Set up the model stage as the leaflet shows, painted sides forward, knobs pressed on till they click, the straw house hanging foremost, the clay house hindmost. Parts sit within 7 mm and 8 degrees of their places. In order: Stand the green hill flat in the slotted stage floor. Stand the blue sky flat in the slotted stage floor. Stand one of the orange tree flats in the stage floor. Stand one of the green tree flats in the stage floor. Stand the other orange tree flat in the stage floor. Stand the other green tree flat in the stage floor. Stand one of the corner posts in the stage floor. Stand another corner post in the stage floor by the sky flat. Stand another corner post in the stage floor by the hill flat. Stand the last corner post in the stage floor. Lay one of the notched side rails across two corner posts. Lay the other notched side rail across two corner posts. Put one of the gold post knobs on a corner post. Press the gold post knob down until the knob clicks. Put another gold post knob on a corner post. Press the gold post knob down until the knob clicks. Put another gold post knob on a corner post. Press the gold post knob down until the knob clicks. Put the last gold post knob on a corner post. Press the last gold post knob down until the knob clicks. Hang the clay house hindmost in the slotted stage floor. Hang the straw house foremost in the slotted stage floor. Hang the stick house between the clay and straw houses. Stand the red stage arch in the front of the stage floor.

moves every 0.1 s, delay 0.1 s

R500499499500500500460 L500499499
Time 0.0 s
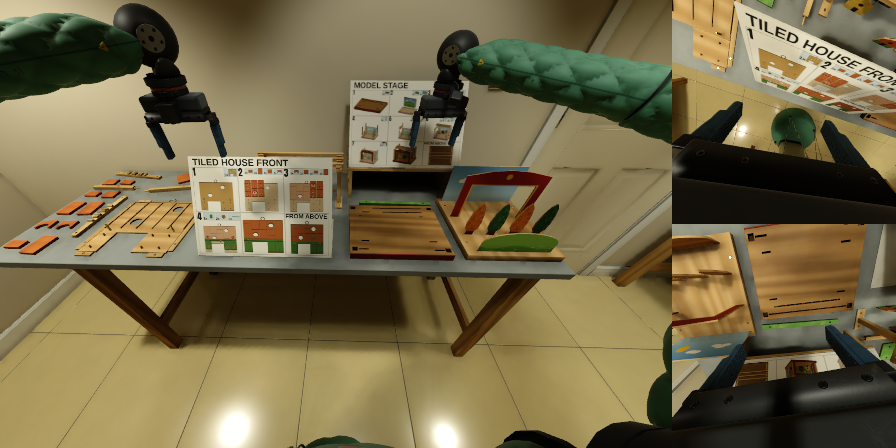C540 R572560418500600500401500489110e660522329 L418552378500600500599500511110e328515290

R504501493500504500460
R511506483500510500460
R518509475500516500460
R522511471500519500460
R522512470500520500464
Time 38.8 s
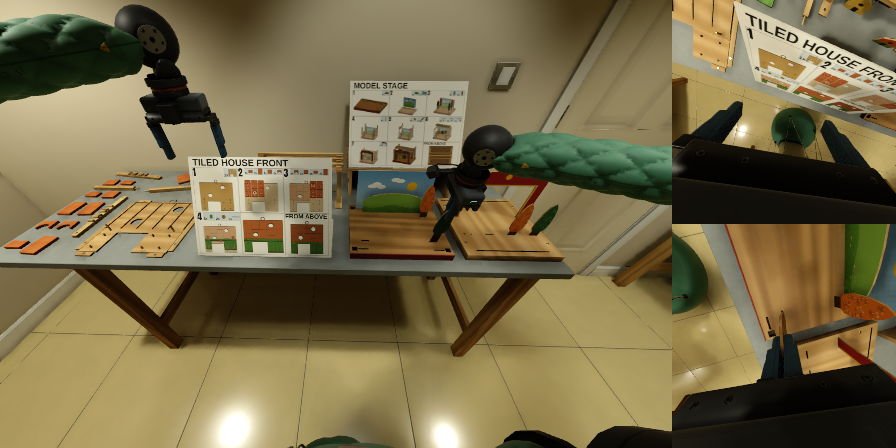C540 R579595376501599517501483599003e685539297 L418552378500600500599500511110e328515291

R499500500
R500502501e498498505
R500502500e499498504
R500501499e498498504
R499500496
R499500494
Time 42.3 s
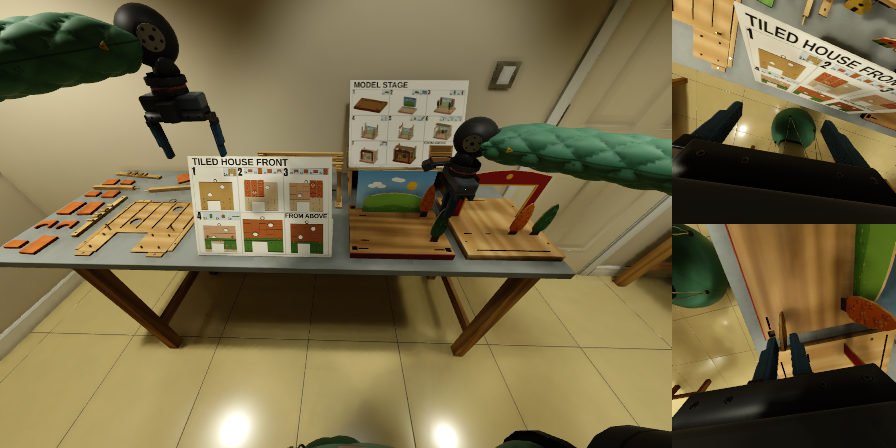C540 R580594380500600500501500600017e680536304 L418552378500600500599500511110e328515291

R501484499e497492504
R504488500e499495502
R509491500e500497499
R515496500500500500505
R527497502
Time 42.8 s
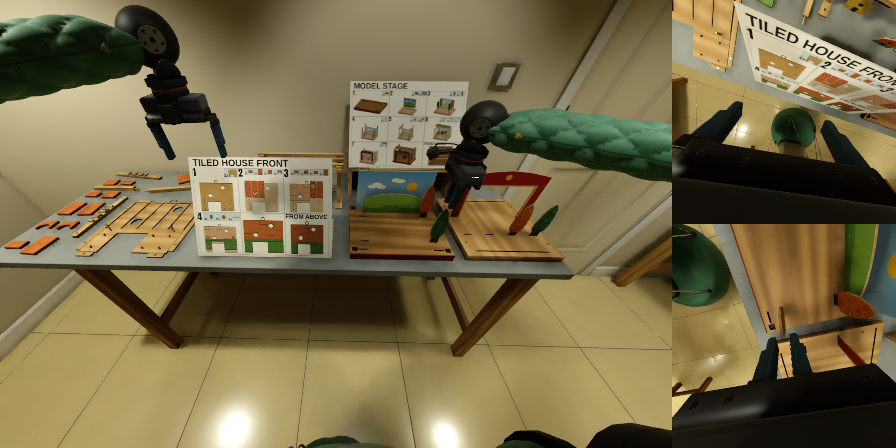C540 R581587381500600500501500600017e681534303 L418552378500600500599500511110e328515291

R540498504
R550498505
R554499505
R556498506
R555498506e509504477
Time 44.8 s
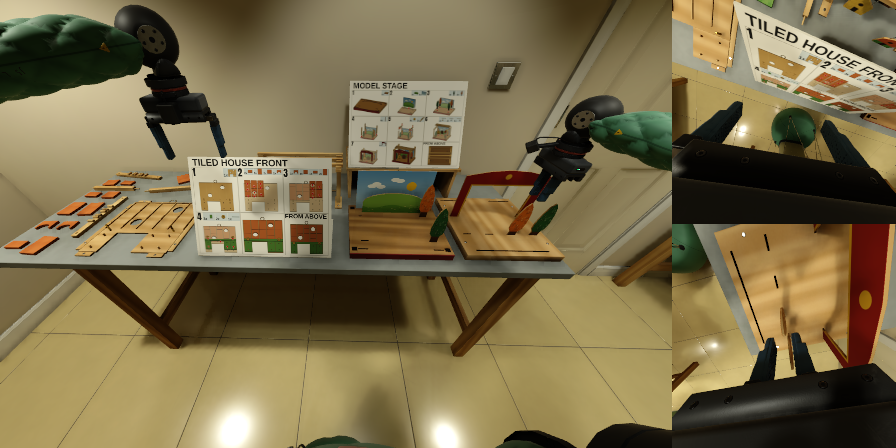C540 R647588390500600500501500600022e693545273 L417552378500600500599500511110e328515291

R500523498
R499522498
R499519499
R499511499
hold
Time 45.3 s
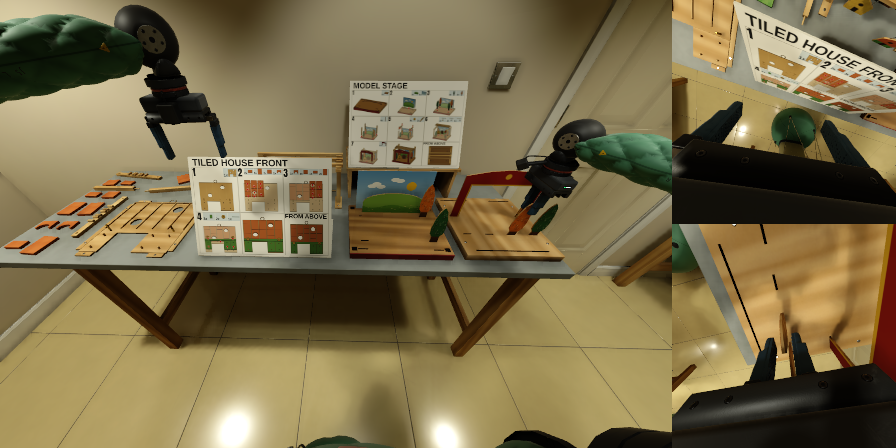C540 R647600390500600500501500600022e694546272 L417552378500600500599500511110e328515291

hold
R499498499500500500478
hold
hold
hold
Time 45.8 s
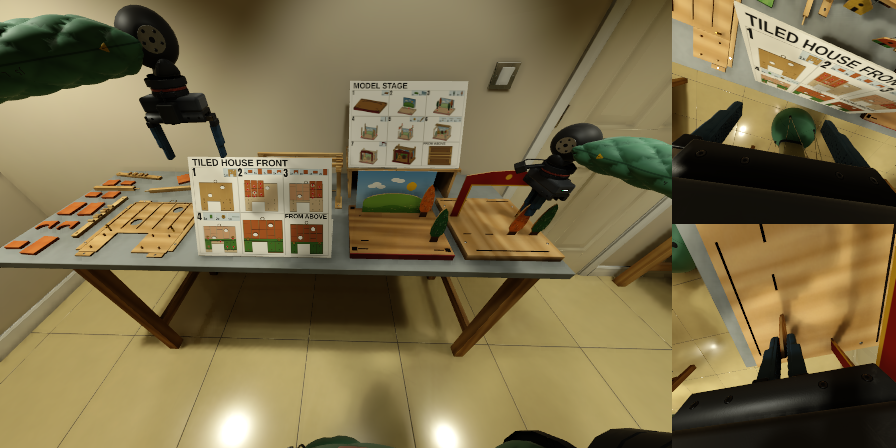C540 R647601390500600500501500600003e694547272 L417552378500600500599500511110e328515291

R499496499
R499487499
R499479499
R497478499
R494482499
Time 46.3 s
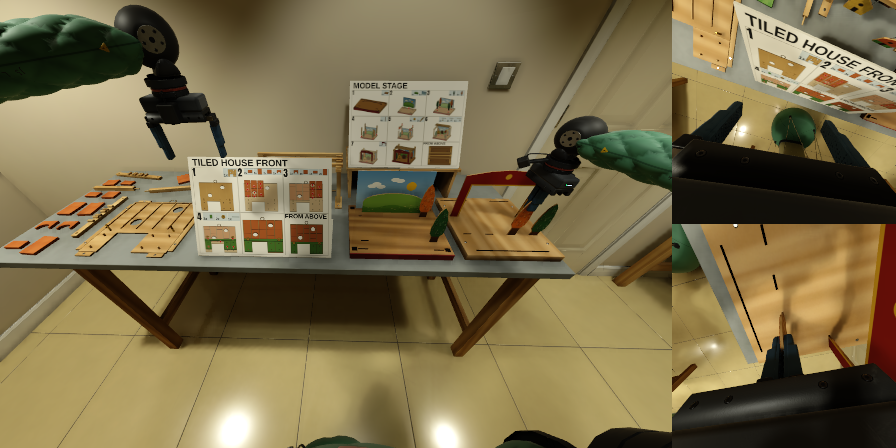C540 R647596390500600500501500600003e694546272 L417552378500600500599500511110e328515291

R489489501
R482493502501500500500e495493514
R468496504
R456496506502500500500
R446498508502500500500
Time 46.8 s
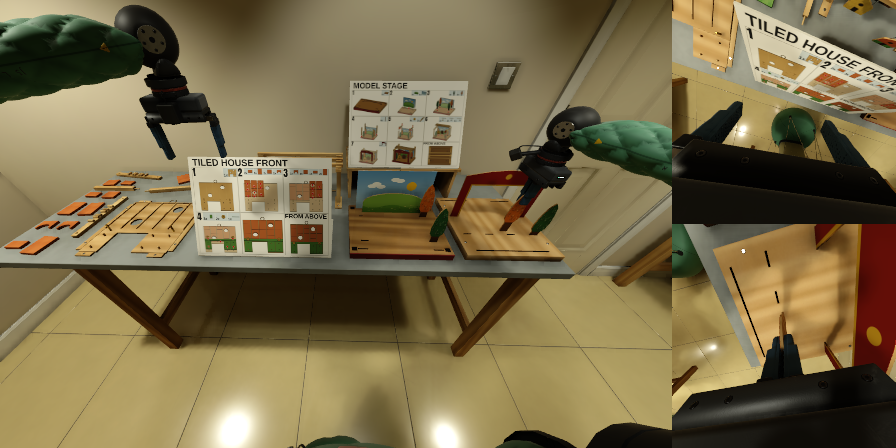C540 R637592391500600501501499600003e693544275 L417552379500600500599500511110e328515291

R445498508503500500500
R443497508e486490538
R443497508503500500500e484487539
R443496508
R443498507503500500500
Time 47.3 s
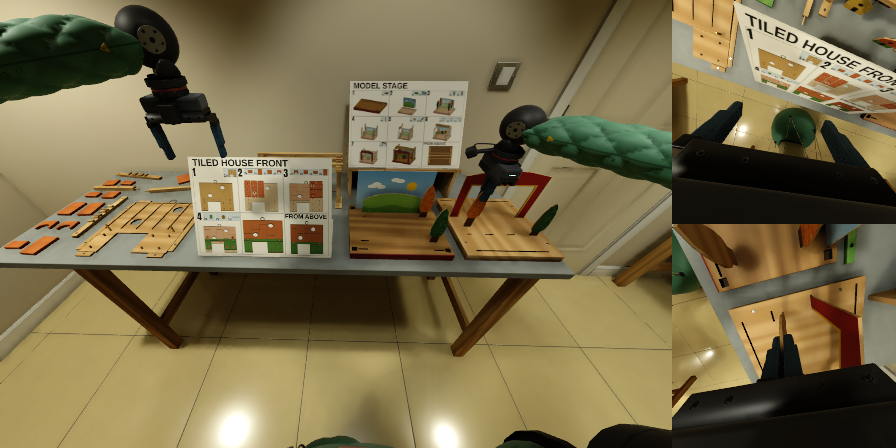C540 R609592395501600505501495600003e687539291 L418552378500600500599500511110e328515291

R443497508
R444498508502500501500
R443497508503499501500e474489543
R444497508e472489543
R442496508503500500500e468488545
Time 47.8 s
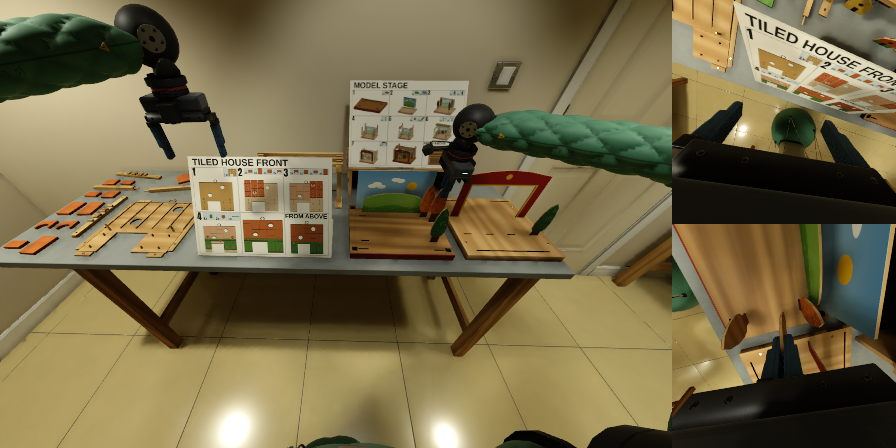C540 R580592399500600509501491600003e677535309 L418552378500600500599500511110e328515291

R443498508
R444497508503500500500
R444497508503500500500
R444497508503500500500e461492541
R446498508502500500500e460493539
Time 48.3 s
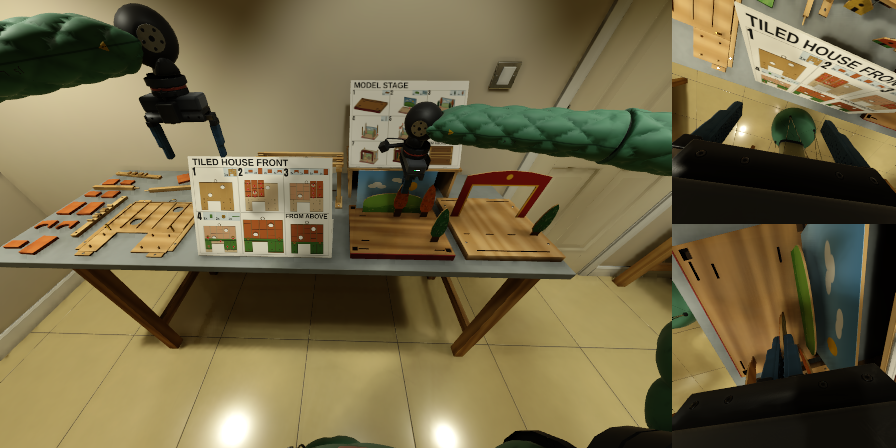C540 R551591404501599513501487599003e661530330 L418552378500600500599500511110e328515290

R448497507502500501500e460495536
R452498506502500501500e462497532
R465497505502500500500
R478499503502500500500
R487500501
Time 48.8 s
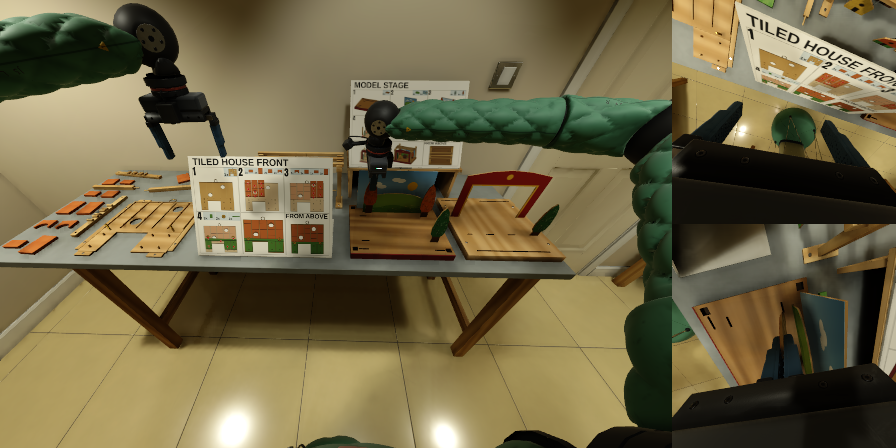C540 R528591407501599516501484599003e644526345 L418552378500600500599500511110e329515290

R492503501
R496507501
R499510501
R501507500
hold
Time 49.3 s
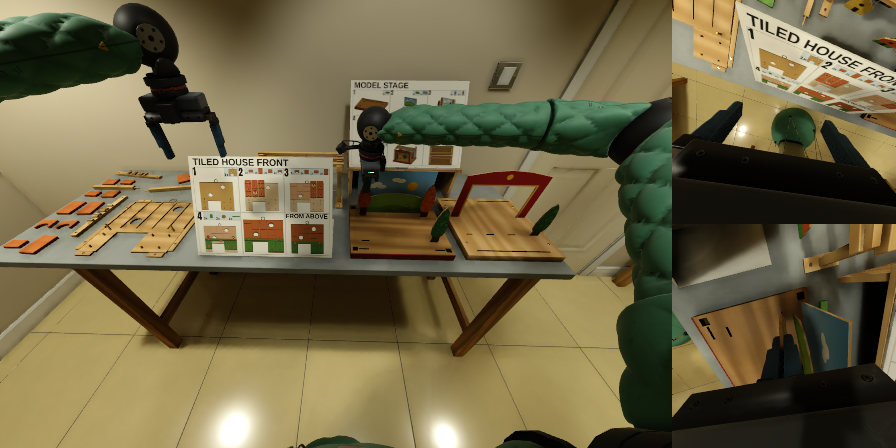C540 R525594408501599517501483599003e640527348 L418552378500600500599500511110e328515290

R501499499
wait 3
R502499499
R503499499
hold
hold
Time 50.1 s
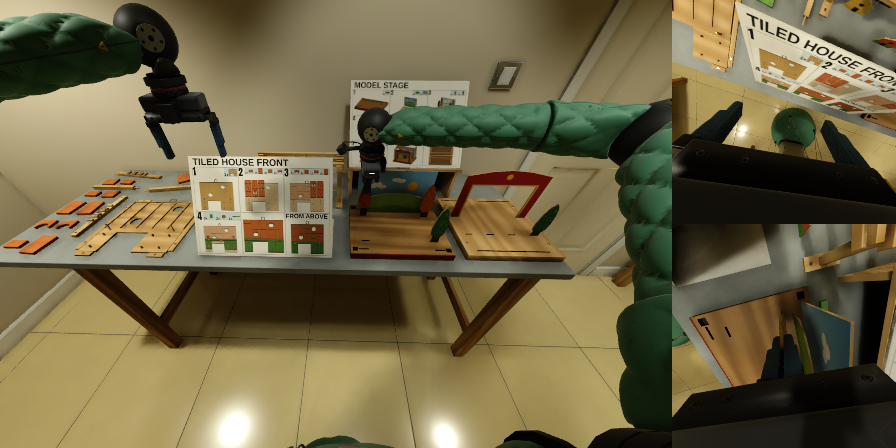C540 R525595408501599517501483599003e640528348 L418552378500600500599500511110e328515290

hold
R500500499
R500501500
R501502500
R501502499
R501501496
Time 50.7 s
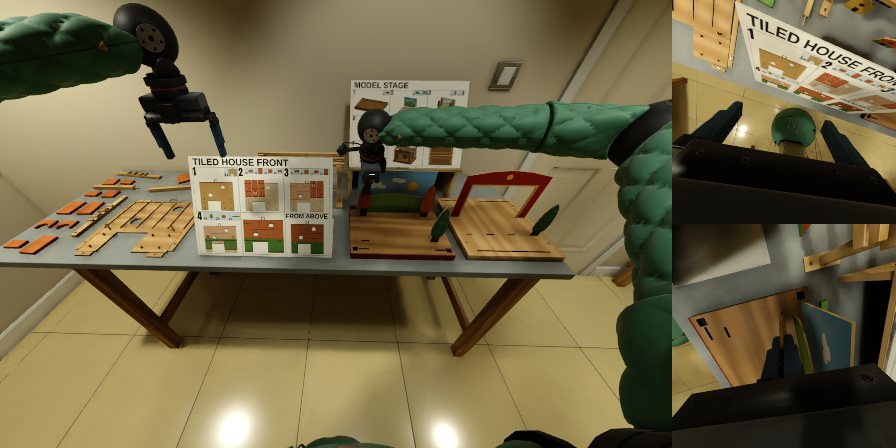C540 R525596408501599517501483599003e640528348 L418552378500600500599500511110e329515290

R501501494
R501501498495500500500
R501500504491500500500
R500500509489500500500
R501501509489500501500
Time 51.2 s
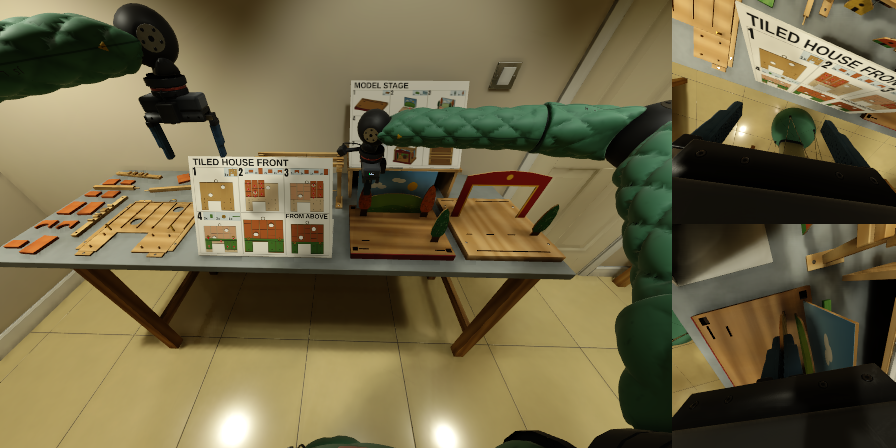C540 R525596409501599513501487599003e639529349 L418552378500600500599500511110e328515290

R501501508492500501500e488504509
R501501505495500500500
R501500502
hold
hold
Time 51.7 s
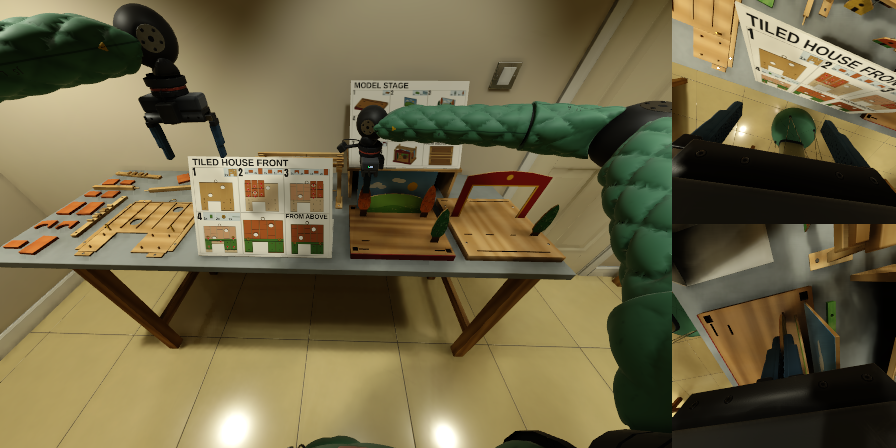C540 R525597412500600500501500600003e636530351 L418552378500600500599500511110e328515290

hold
R501503500
R501506499
R501505499
R501501499500500501514
hold
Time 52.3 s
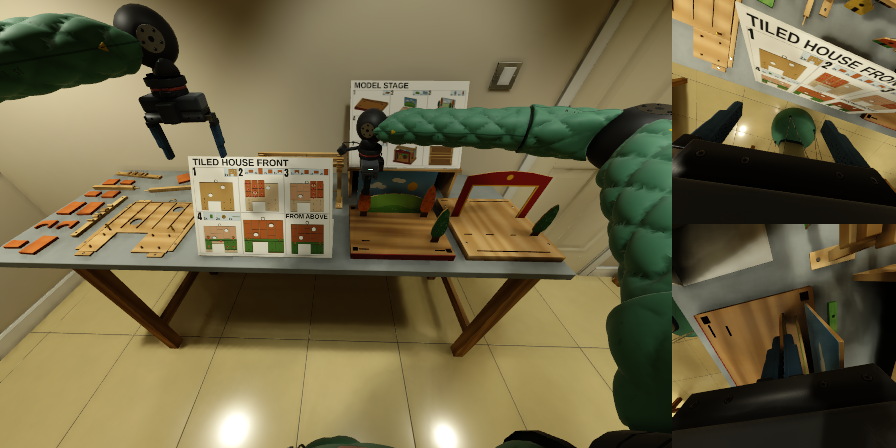C540 R525599412501600500501500600003e636531351 L418552378500600500599500511110e328515290

hold
hold
R500496499
R500485499
R501474499
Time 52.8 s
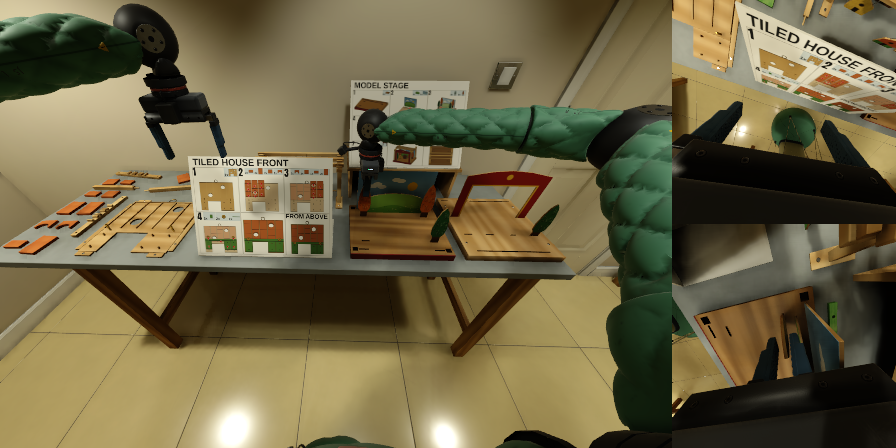C540 R525599412500600500501500600017e636531351 L418552378500600500599500511110e328515290

R501472499
R501477499
R502483499
R506488498
R511493497
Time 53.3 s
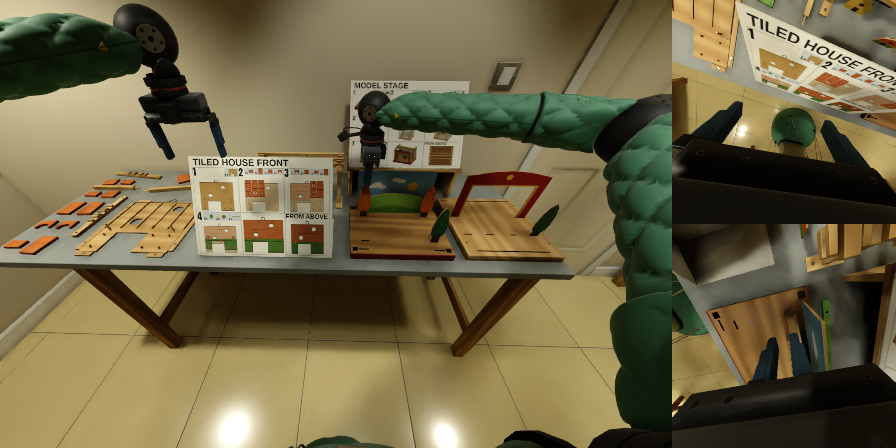C540 R526588412500600500501500600017e636527350 L418552378500600500599500511110e328515290

R518496496500500500505e508499494
R531498493
R544498491
R553498490
R556498489e535507471
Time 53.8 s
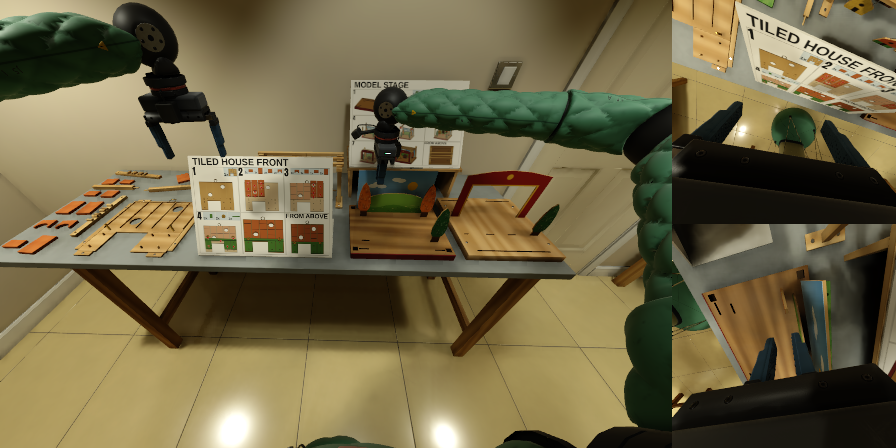C540 R538587410500600500501500600022e646526343 L418552378500600500599500511110e329515290

R558499489e533507470
R558498489e531506469
R558499489
R556498489
R557499489
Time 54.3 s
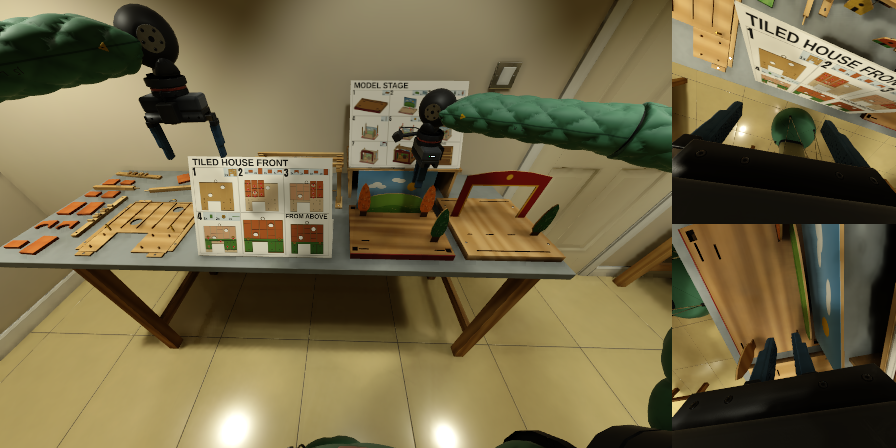C540 R566587406500600500501500600022e665530325 L418552378500600500599500511110e328515290

R557499488
R555499489e522508468
R557498489e520507468
R555498489e518508469
R556499488e516509470
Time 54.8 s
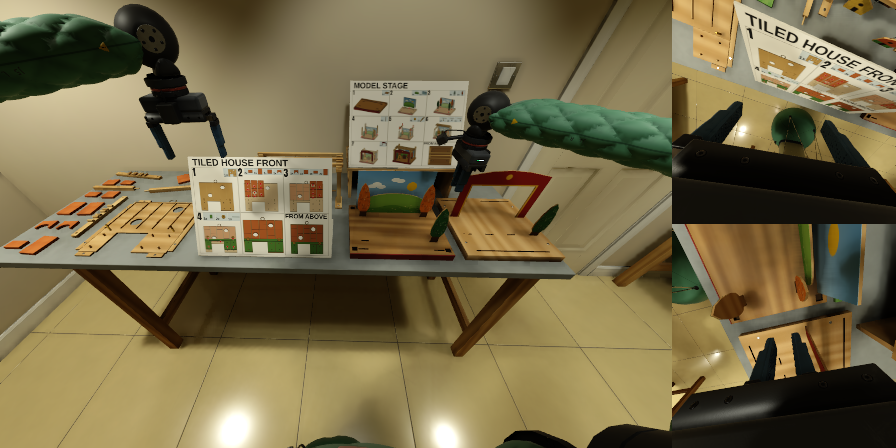C540 R596587401499600500501500600022e679535305 L418552378500600500599500511110e328515290

R555499489
R557498489
R555498489
R556498488
R555498489
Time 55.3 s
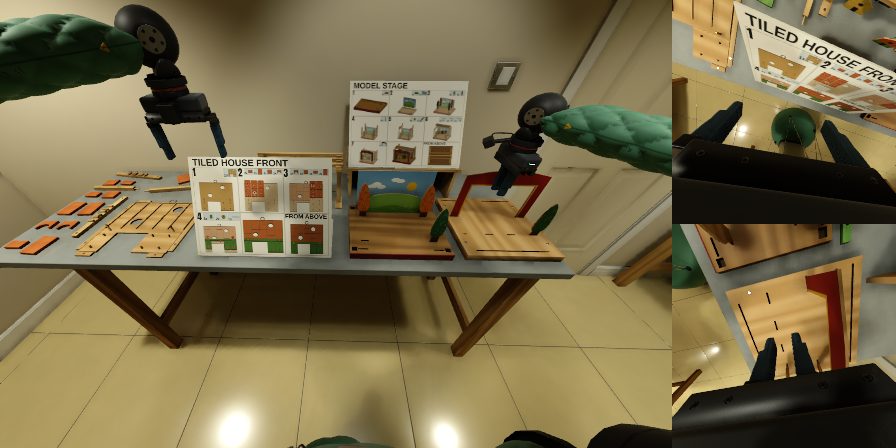C540 R625587396499600500501500600022e689540287 L418552378500600500599500511110e328515291

R557498489
R555498489
R555498488
R548498490
R541498491
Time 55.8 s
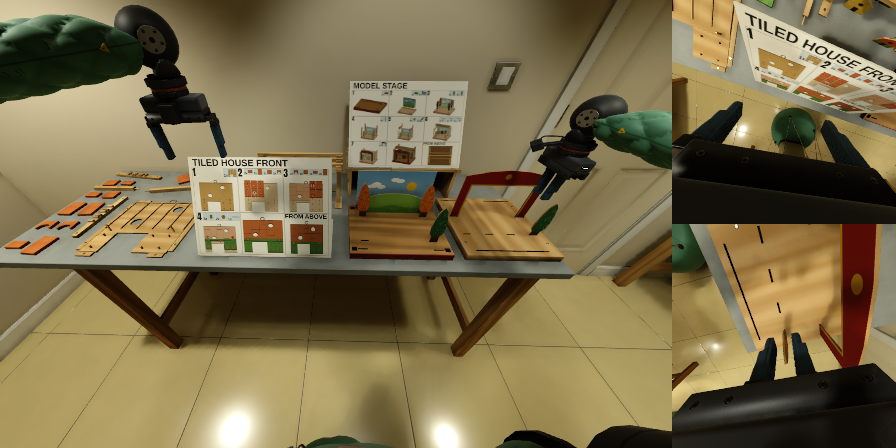C540 R654587392499600500501500600022e694545272 L417552378500600500599500511110e328515291

R523498495
R508498498
hold
hold
hold
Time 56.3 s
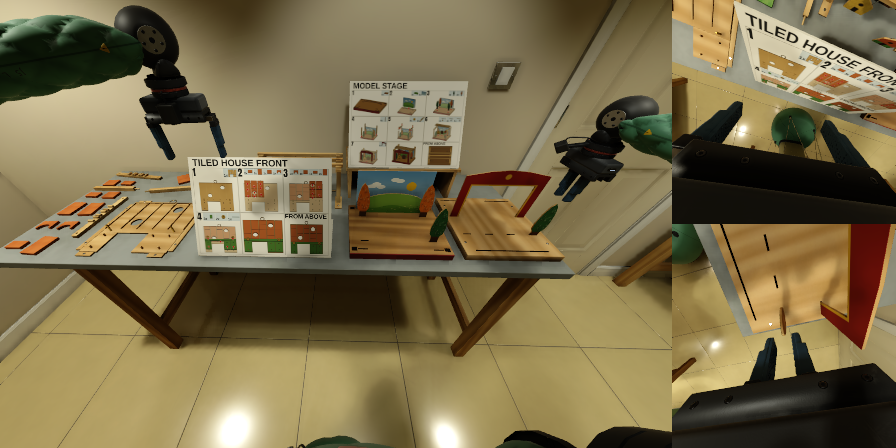C540 R665587390500600500501500600022e695546267 L417552379500600500599500511110e327515291

R499498498
R498498498
R497497498
hold
hold
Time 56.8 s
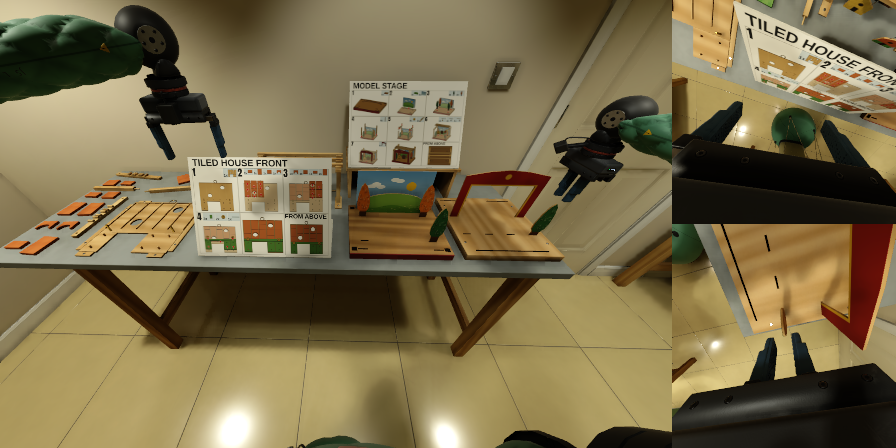C540 R665587390500600500501500600022e695546267 L417552379500600500599500511110e327515291

hold
R499507499
R499517498
R500523498
R500523499
